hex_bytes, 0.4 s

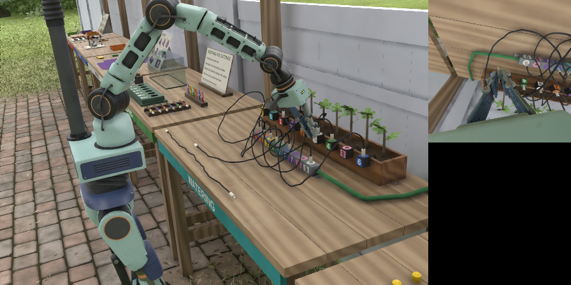R 272 521 1378, 44 89 11, -67 24 70, 10. Base. Camera 1595, -3 36 93, 100 9 0

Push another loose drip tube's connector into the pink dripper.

4BE833A0D7FF604ADFFFA800800800
